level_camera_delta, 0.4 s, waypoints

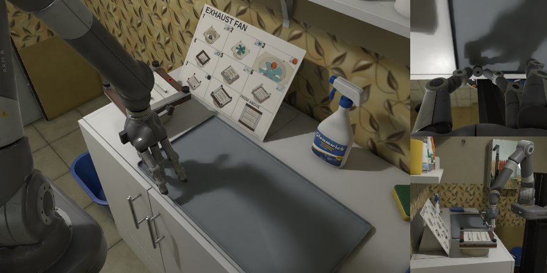R -164 761 651, 4 100 -5, 66 -6 -75, 21, tips 0 -25 175, 30 106 171, 0 20 177, -30 100 175. Camera 809, -1 71 70, 100 2 0

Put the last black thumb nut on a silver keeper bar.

R500477500500500500486t500503499i500495502m500494498r500497500
